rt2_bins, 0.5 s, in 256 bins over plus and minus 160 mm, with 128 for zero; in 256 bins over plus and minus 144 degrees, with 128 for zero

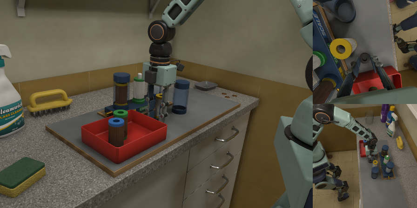R 450 -210 916, -1 0 -100, -91 41 1, 37. Base. Camera 244 553 1268, 25 -90 -36, -95 -29 7

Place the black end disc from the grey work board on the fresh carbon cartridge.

0 139 118 198 128 128 128 198 128 128 128
